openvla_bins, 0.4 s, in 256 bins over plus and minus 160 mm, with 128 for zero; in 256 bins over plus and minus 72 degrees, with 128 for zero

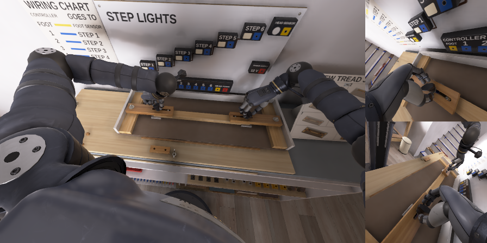R 304 -38 617, -1 56 83, -99 11 -9, 30, tips 15 23 125, 24 68 126, 6 68 126, -10 40 66, -21 39 59. L -121 -80 643, 0 55 83, 75 55 -37, 31, tips 15 -23 125, 24 -67 126, 6 -71 125, -10 -40 66, -21 -39 60. Base. Head 26 56. Camera 1470, 0 -56 -83

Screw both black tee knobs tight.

128 127 128 128 127 127 38 128 133 128 128 122 128 128 122 128 128 128 128 128 128 128 128 128 128 128 127 127 41 128 123 128 128 134 128 128 134 129 128 128 128 128 128 128 128 128 128 128 128
